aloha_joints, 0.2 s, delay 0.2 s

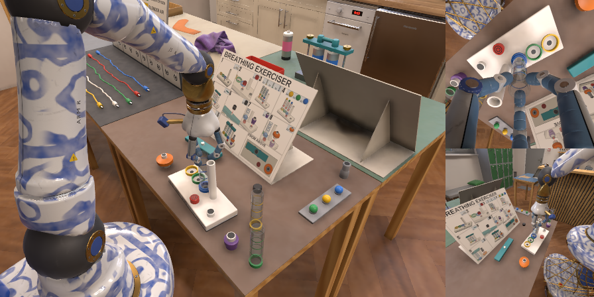R joints -23 16 -17 116 8 49 -9, 445 57 140, -1 2 -100, 99 16 0, 23, tips 0 -20 146, 16 9 145, -17 10 145. Torso joints 503. Base. Camera -23 -377 658, 62 49 -61, 59 -80 -3
[-0.395, 0.281, -0.304, 2.026, 0.143, 0.858, -0.151, 0.16, 0.000, -0.020, 0.146, 0.016, 0.009, 0.145, -0.017, 0.010, 0.145, 0.503, 0.000, 0.000, 0.000]

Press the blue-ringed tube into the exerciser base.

[-0.396, 0.272, -0.304, 2.020, 0.138, 0.877, -0.147, 0.07, 0.000, -0.013, 0.144, 0.007, 0.004, 0.142, -0.009, 0.005, 0.142, 0.502, 0.000, 0.000, 0.000]
